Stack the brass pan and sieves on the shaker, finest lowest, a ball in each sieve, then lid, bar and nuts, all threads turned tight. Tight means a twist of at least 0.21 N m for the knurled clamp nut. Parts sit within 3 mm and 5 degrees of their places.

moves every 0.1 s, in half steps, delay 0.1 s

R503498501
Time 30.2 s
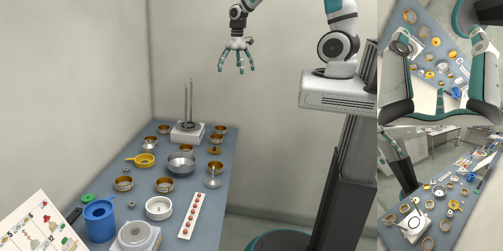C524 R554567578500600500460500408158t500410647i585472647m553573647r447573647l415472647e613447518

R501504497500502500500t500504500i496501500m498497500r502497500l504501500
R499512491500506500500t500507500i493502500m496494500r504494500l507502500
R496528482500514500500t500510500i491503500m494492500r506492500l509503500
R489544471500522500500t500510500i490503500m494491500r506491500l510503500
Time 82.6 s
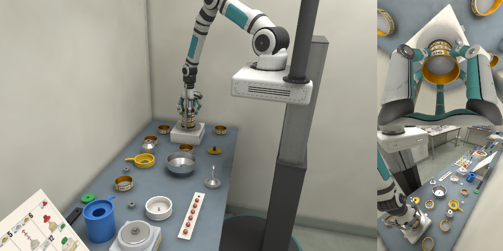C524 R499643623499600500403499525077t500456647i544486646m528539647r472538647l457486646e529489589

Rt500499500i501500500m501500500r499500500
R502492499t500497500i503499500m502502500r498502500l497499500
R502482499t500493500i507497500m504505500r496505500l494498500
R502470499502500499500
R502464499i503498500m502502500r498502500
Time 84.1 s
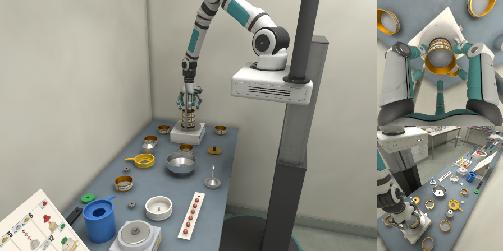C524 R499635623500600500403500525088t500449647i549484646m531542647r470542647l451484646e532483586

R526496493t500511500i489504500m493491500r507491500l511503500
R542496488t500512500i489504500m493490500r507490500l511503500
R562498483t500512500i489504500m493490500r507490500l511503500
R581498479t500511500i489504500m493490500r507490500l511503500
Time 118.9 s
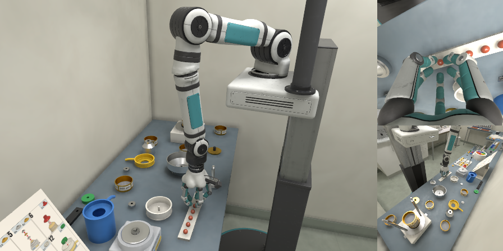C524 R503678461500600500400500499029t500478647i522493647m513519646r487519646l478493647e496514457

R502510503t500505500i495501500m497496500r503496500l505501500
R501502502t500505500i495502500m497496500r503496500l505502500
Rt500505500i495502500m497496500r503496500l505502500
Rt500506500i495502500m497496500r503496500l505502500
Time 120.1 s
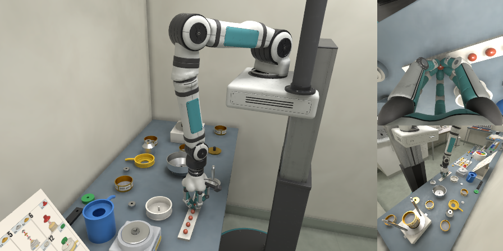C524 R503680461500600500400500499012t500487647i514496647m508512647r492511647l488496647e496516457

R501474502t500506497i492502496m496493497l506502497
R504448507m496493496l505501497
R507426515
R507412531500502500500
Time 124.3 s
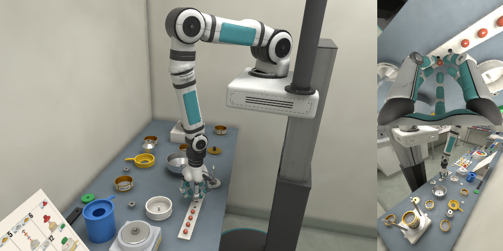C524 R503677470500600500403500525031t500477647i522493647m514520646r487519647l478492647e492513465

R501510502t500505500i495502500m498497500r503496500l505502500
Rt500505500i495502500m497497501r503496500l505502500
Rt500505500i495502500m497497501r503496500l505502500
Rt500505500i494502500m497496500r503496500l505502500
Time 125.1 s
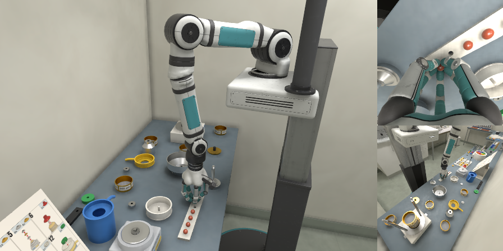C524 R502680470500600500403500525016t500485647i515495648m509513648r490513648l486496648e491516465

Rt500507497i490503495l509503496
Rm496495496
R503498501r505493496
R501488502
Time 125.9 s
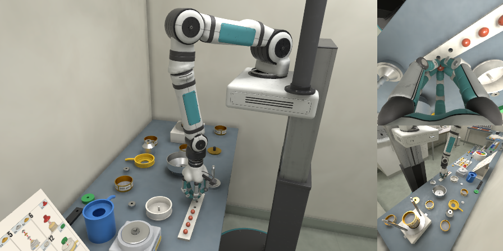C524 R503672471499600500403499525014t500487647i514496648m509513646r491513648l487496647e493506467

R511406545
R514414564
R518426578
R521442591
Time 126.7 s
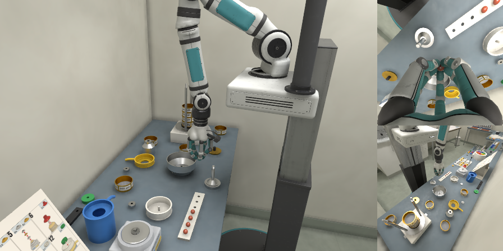C524 R509644503499600499403500525014t500487647i514496648m509513646r491513648l487496647e499480508

R524480607
R523480606
R523482606
R523482606
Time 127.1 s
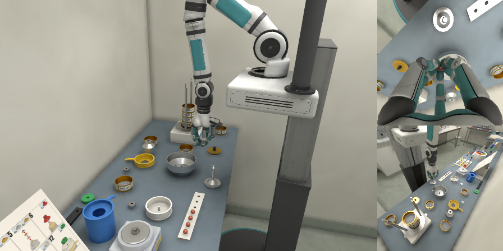C524 R513641523499600499403500525014t500487647i514496648m509513646r491513648l487496647e507476527

R523480606m497495497r505492495l508502495
R521480607
R521480607
R520482605
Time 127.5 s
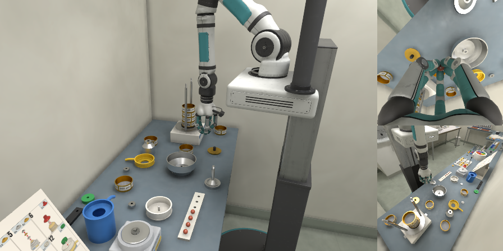C524 R519636549499600500403500525014t500487647i514496648m509513646r491512647l487496647e525471547

R519480603
R517478604
R521478607
R525482605
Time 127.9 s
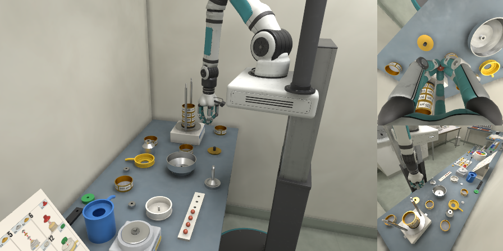C524 R523632571499600500403499525014t500487647i514496648m509513646r491512647l487496647e537470555

R525480605
R522480604
R521480602
R517482595
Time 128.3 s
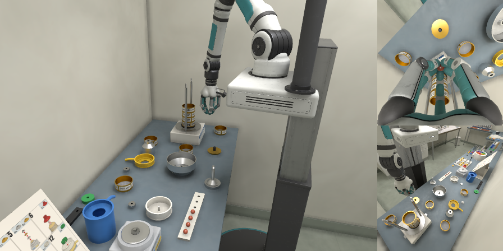C524 R527629591499600500403499525014t500487647i514496648m509513646r491512647l487496647e543471559

R509484586
R490488575
R467490565
R444494551
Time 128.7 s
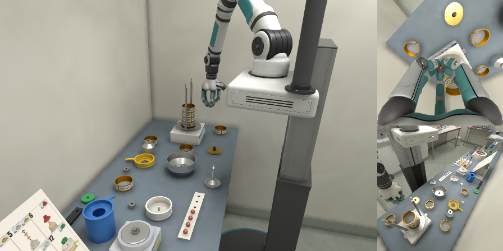C524 R529625611499600500403499525014t500487647i514496648m509513646r491512647l487496647e547474564

R428498535
R419500524i491502495m497496498
R417500521
R426502517
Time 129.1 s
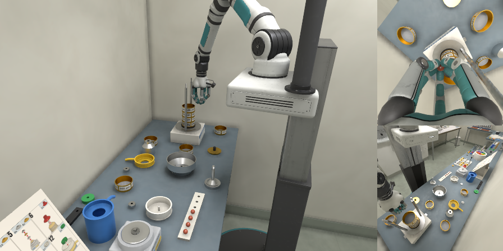C524 R512625621500600500403500525014t500487647i514496648m509513646r491512647l487496647e538482566

R444506511
R463518509
R479530504
R491532501
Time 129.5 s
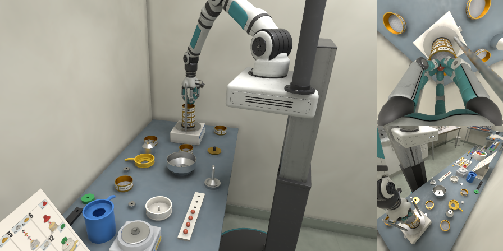C524 R500628624500600500403500525014t500487647i514496647m509513647r491512647l487496647e533488567

R497526499
R502516499
hold
hold
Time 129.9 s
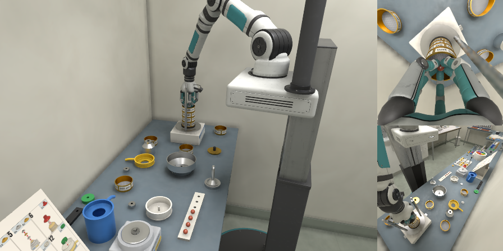C524 R499634624500600500403500525014t500487647i514496647m509513647r491512647l487496647e532491569

hold
hold
R501498497
R501498494
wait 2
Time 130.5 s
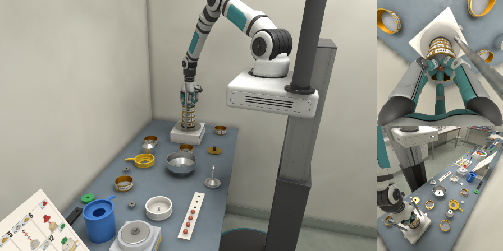C524 R499634623500600500403500525014t500487647i514496647m509513647r491512647l487496647e532491569

R501498497
hold
Rt500504498i493502496m498496498r505494496l506502497
R502496499t500502499i497501499m499499499r502498499l502501499
R502494499500502500500t500499500i501500500m500501500r499500500l499500500
R502492499m500501500r499500500
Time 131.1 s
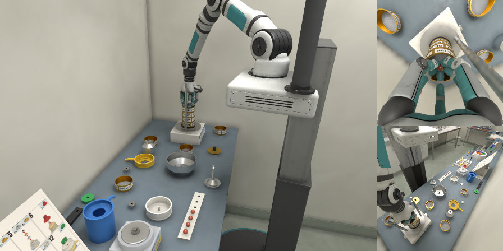C524 R499633624500600500403500525015t500486647i515496648m510514647r491513648l486496647e532491569

R501488497t500499500m500501500r499500500
R501482497t500499500i501500500m501501500r500501500l499499500
R501478497t500497500i503499500m502502500r499502500l497499500
R502474499t500494500i506498500m504504500r497505499l494498500
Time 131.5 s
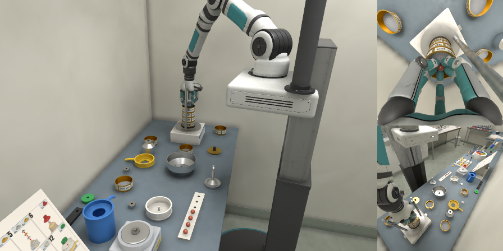C524 R499630623500600500403500526018t500484647i516495648m510515647r490514648l485495647e532488568

R502474499i505498499m503503500r497503499l495498500
R502480499i503499499m501502500r498502499
R501486497m499500500
Rm499499500
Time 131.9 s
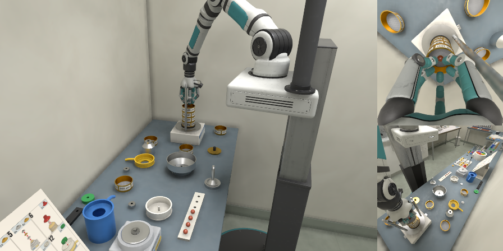C524 R499626624500600500403500526027t500479647i520494647m513518647r487517647l480493647e533486566

hold
Rt500500499l500500499
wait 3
R510498496t500498500i501499500m501501500r499501500l499500500
R520498495t500495500i505498500m503504500r497504500l495499500
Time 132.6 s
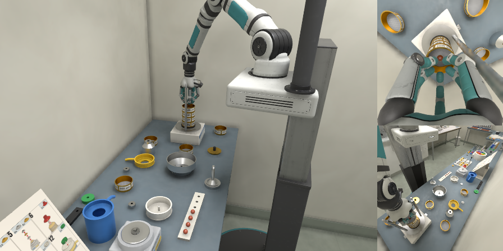C524 R499626623500600500403500526026t500479646i520494647m512517647r487517647l480493646e533485566

R538498489t500491500i508497500m505507500r495507500l492497500
R552498485t500489500i510497500m507509500r494509500l489496500
R568496481t500489500i511496500m507510500r493510500l489496500
R578498478t500489500i512496500m508510500r493510500l488496500
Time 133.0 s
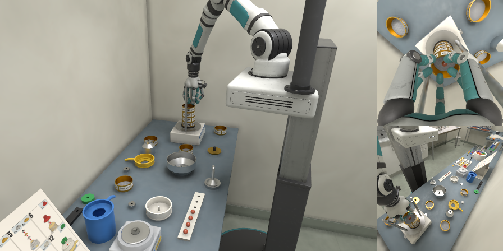C524 R506626622499600500403499526040t500471646i527491647m516522647r483523647l474491646e536483566

R575498477t500489500i512496500m507510500r493510500l488496500
R564502475t500488500i512496500m507510500r493510500l488496500
R552506466t500488500i512496500m507510500r493510500l488496500
R541512456t500488500i512496500m507510500r493510500l488496500
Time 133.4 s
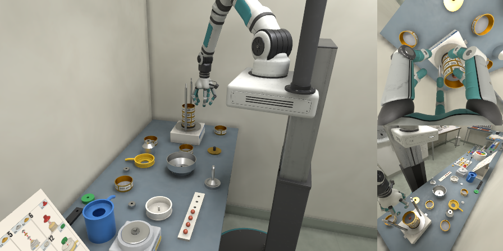C524 R523627616499600500403499526071t500456646i542486647m525535647r474535647l458486646e545477566

R521518447t500489500i512496500m508510500r493510500l489496500
R502524442t500491500i510497500m507509500r494509500l490497500
R484526439t500494500
R471528438m502503500
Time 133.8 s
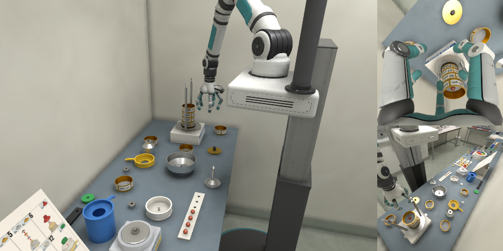C524 R526631605499600500403499526098t500443646i554482647m534546647r467546647l446482646e543477564

R462532434
R455534431
R450534434
R446536439
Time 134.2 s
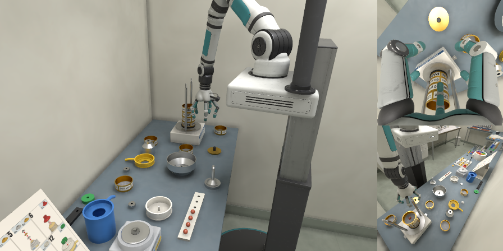C524 R519637593500600500403500526102t500441646i556482647m535548647r466548647l444482646e536479563

R441534447
R442534451
R446538458
R452544464
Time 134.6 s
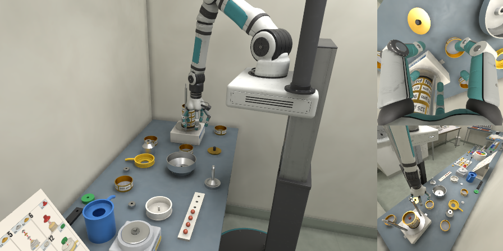C524 R506645581500600500403500526102t500441646i556482647m535548647r466548647l444482646e524485559

R459552471
R467558478
R480558487
R490552492
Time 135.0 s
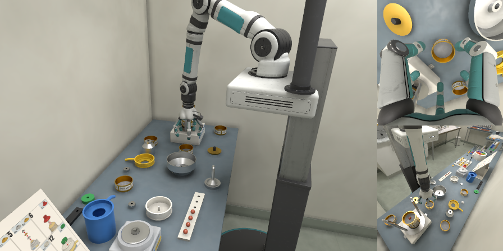C524 R496658574500600500403500526102t500441646i556482647m535548647r466548647l444482646e512498558

R498538497500500500500
R502524499
R502510499
hold
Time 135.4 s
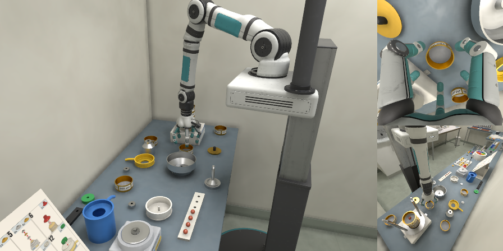C524 R495666574500600500403500526102t500441646i556482647m535548647r466548647l444482646e511504559

hold
hold
hold
R500510500t500504500i497501500m498497500r502497500l504501500
R501524502t500505500i495501500m497496500r503496500l505502500
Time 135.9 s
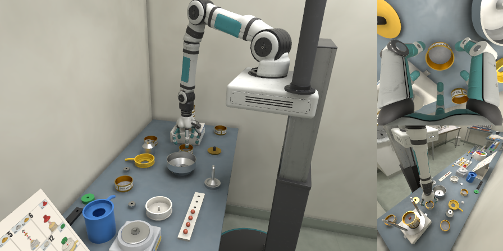C524 R495667574500600500403500526101t500441646i556482647m535547647r466548647l444482646e510505559

R501542502t500505500
R501554502t500505500i495501500m497496500r503496500l505502500
R500546500501498502500t500505500i495502500m497496500r503496500l505501500
R502530499t500505500i495502500m497496500r503496500l505501500
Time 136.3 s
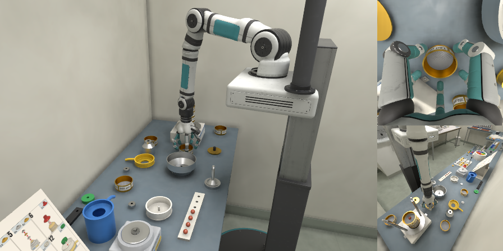C524 R495677574500600500403500525089t500448646i550483647m531543647r469543647l450484646e509514561

R502514499t500505500i495502500m497496500r503496500l505501500
Rt500505500i495502500m497496500r503496500l504502500
Rt500505500i495502500m497496500r503496500l504502500
Rt500505500i495502500m497496500r503496500l504502500
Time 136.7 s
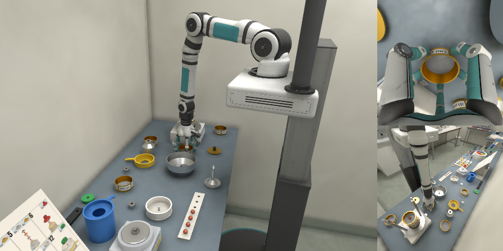C524 R495679574500600500403500525080t500453647i546485647m528539647r472539647l454485646e508516561

Rt500502500i495502500m497496500r503496500l504501500
Rt500501500i499500500m499499500r500499500l501500500
Rt500505499i493502498m495494498r504494498l506502499
Rt500510497i487504496m492489496r508489496l512504497
Rt500512497i483505495m490486495r510486495l516505496
Rt500512497
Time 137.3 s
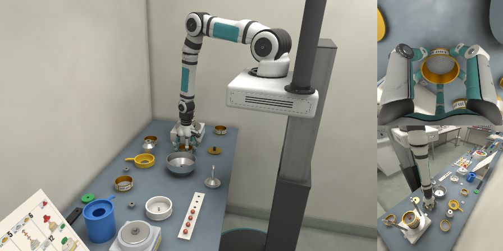C524 R495679574500600500403500525074t500455646i542486646m526536646r473537646l457486646e508516561

R503496501i485505496
R503486501
R502472499
R503446501
R506424501
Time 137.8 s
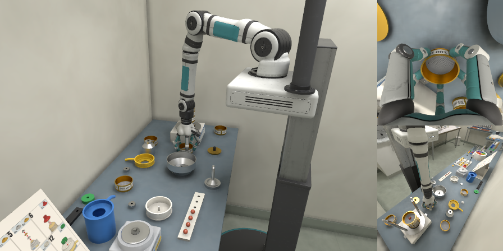C524 R495675574500600500403500525074t500455646i542486646m526536646r473537646l457486646e509510560

R510410505
R517404508
R524404516
R533410519
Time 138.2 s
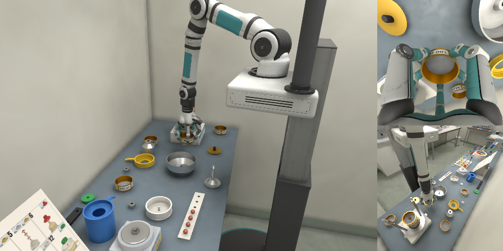C524 R497656576499600501403499525074t500455646i542486646m526536646r473537646l457486646e516492558

R548422529
R561434538
R571444550
R574450560
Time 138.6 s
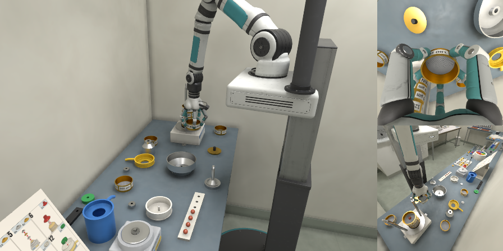C524 R508640583499600500403499525074t500455646i542486646m526536646r473537646l457486646e529479559

R571454569
R563454576
R554456577
R543460574
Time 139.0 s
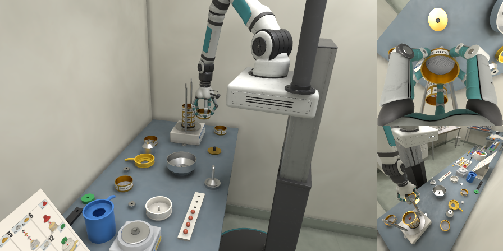C524 R521631596499600500403499525074t500455646i542486646m526536646r473537646l457486646e540475561

R524466570
R503468566
R475476558
R448486546
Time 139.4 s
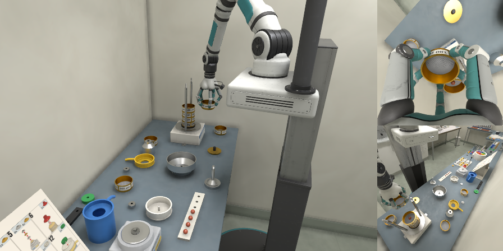C524 R526623613499600500403499525074t500455646i542486646m526536646r473537646l457486646e546474564

R428494532
R419498524
R417500518
R423500517
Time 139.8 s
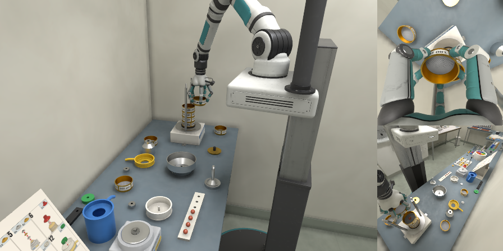C524 R510622621500600500403500525074t500455646i542486646m526536646r473537646l457486646e538480565

R445500513
R466500507
R485498502
hold
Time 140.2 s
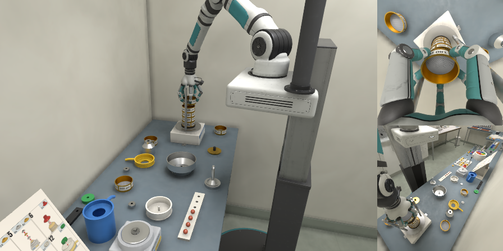C524 R499623623500600500403500525074t500455646i542486646m526536646r473537646l457486646e533484565

hold
hold
hold
R502502499500502500500
R501508497
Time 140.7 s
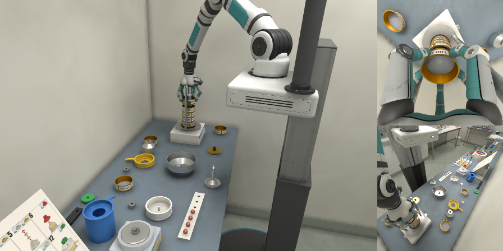C524 R499623623500600500403500525074t500455646i542486646m526536646r473537646l457486646e533484565

R501514497i485504496m492487496l516504495
R501516497502500499500
R501514497
R501510497
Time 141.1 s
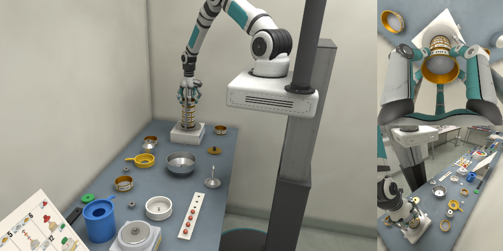C524 R499626623500600501403500526074t500455646i542486646m527536646r474537646l457486646e533486566

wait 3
Rt500506498i492503498m496493498r505494498l508502498
R502496499t500501500i499500500m500499500r500499500l501500500
Rt500499500i501500500m500501500r500501500l499500500
Rm500501500r499501500
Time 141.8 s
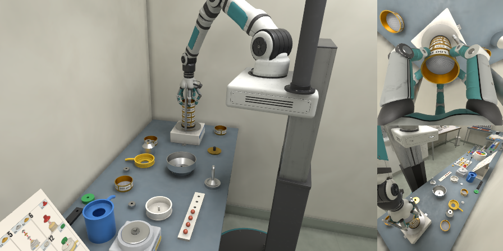C524 R499627623500600501403500526077t500454647i544485647m528537647r473538646l455486646e532487566

Rt500499500i501500500m500501500l499500500
Rt500499500m501501500r499501500
R501490497t500495500i505498500m503504500r497504500l496498500
R501482497t500495500l495498500
R502472499498500501500r498503500l496498500
R502466499r499501500
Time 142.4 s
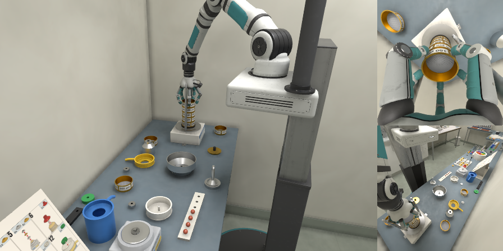C524 R499626623500600501403500526084t500450647i547484647m530540647r471541646l453485646e533485566

R502468499i501500500
R502478496
R501488497
hold
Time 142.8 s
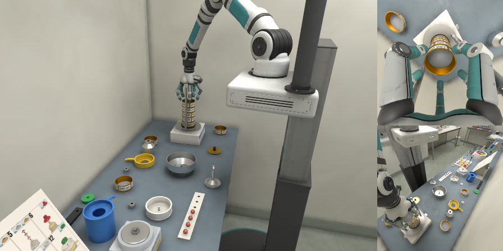C524 R499620623500600500403500526087t500448647i549484647m530542646r470542646l451484646e534482564

hold
hold
hold
R507494496t500504500i497501500m498497500r502497500l503501500
R514492496t500507500i493502500m496495500r504494500l506502500
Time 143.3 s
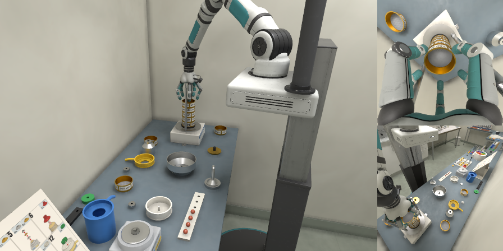C524 R499619623500600500403500526087t500448647i549484647m530542646r470542646l451484646e534482564

R520492495t500510500i490503500m494492500r506492500l510503500
R527496490t500511500i489504500m493491500r506491500l511504500
R545498486t500512500i489504500m493490500r507490500l511504500
R563498484t500512500i489504500m493490500r507491500l511504500
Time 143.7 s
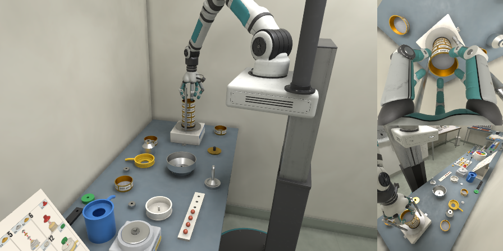C524 R505618622500600500403500526063t500461647i537488647m523532647r477532646l462488646e537478563

R579498479t500511500i489504500m493490500r507491500l511503500
R586498473t500505500i495502500m497496500r503496500l505501500
R581500464500498500500t500504500i495501500m497496500r503496500l505501500
R568504454t500502499i497501499m498497499r501498499l503501499
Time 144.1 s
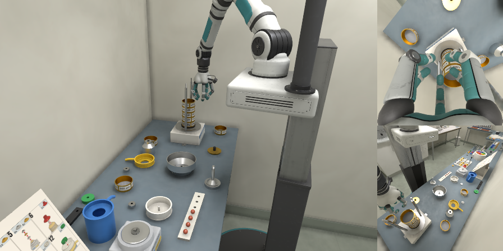C524 R520618617499600500403499526044t500471647i529491647m518525647r482525647l470490647e544474562

R547508438499498498500t500506498i492502497m495493497r504493497l507503497
R525510426499498498500t500501500i499500500m499499500r501498500l502501500
R504512415500496500500t500499501
R490516408500496500500
